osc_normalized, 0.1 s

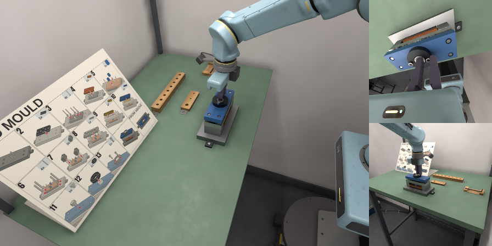R 586 15 124, 1 0 -100, -11 -99 0, 14. Camera 440 576 570, 33 -62 -71, -91 -41 -6

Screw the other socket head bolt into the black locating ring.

[0.007, 0.000, 0.000, -0.007, -0.001, 0.335, 0.62]
